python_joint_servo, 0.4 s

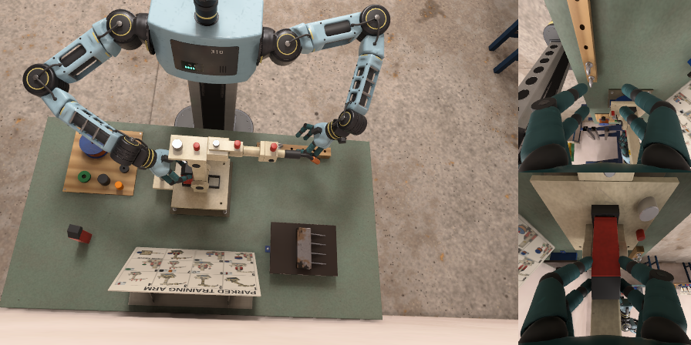R joints 66 56 -81 116 -76 50 45, 406 -45 179, -3 71 -70, -100 -3 0, 29, tips 19 -21 130, 19 25 131, -19 24 131, -19 -22 131. L joints 63 116 -82 128 -58 66 0, 273 350 181, 0 -50 -86, 100 0 0, 45, tips 18 31 131, 19 -31 131, -19 -30 131, -19 30 131. Torso joints 670. Base. Camera 797 96 1325, -33 9 -94, -5 99 11
right.servo_j([1.157, 0.982, -1.413, 2.025, -1.330, 0.869, 0.787])
right.gripper.move(0.029)
right.move_thumb(0.019, -0.021, 0.130)
right.move_index(0.019, 0.025, 0.131)
right.move_middle(-0.019, 0.024, 0.131)
right.move_ring(-0.019, -0.022, 0.131)
left.servo_j([1.107, 2.028, -1.438, 2.228, -1.020, 1.160, 0.002])
left.gripper.move(0.045)
left.move_thumb(0.018, 0.031, 0.131)
left.move_index(0.019, -0.031, 0.131)
left.move_middle(-0.019, -0.030, 0.131)
left.move_ring(-0.019, 0.030, 0.131)
torso.move(0.670)
base.move(0.000, 0.000, 0.000)

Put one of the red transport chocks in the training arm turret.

right.servo_j([1.135, 0.985, -1.414, 2.015, -1.321, 0.852, 0.756])
right.gripper.move(0.015)
right.move_thumb(0.019, -0.001, 0.122)
right.move_index(0.019, -0.008, 0.116)
right.move_middle(-0.019, -0.008, 0.116)
right.move_ring(-0.019, 0.008, 0.117)
left.servo_j([1.107, 2.028, -1.439, 2.228, -1.020, 1.159, 0.001])
left.move_thumb(0.018, 0.030, 0.131)
